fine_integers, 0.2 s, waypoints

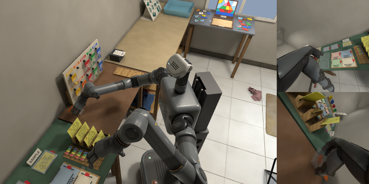R 707 -278 861, 40 -23 -89, 49 87 0, 53, tips 17 8 124, 26 77 124, 6 76 125, -15 71 121. L 467 387 1355, 0 0 -100, -100 0 0, 96, tips 17 13 122, 29 -106 123, 6 -107 125, -18 -107 121. Base. Camera 414 778 2098, -11 -69 -71, -99 15 1
70733,-27808,86131,6764,25898,-1675,5276,1681,758,12377,2632,7731,12436,560,7638,12463,-1469,7059,12134,46722,38683,135480,22209,-22199,-7,9600,1685,1263,12196,2906,-10597,12349,560,-10689,12459,-1799,-10703,12099,0,0,0

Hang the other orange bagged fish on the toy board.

66985,-28071,88169,6707,24517,-1397,3842,1764,1702,12375,2544,7168,12378,560,7267,12396,-1483,7072,12138,46709,38648,135475,22220,-22208,-3,9600,1685,1262,12196,2906,-10597,12349,560,-10689,12459,-1799,-10703,12099,-3,-1,0
